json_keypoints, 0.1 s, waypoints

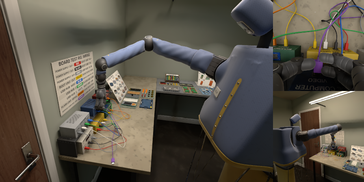R 842 -378 154, 1 0 -100, 9 100 0, 9, tips 0 -18 159, 15 10 160, -15 17 161. Base. Camera 531 623 739, 4 -92 -38, -100 -6 5
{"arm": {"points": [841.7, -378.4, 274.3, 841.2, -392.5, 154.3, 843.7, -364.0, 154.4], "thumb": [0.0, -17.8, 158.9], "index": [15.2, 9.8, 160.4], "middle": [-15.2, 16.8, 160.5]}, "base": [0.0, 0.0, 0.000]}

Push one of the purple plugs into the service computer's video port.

{"arm": {"points": [848.5, -378.9, 275.7, 847.3, -389.0, 155.7, 849.0, -369.1, 155.7], "thumb": [0.0, -0.9, 147.9], "index": [15.2, -5.2, 150.5], "middle": [-15.2, 3.8, 153.5]}, "base": [0.0, 0.2, 0.000]}
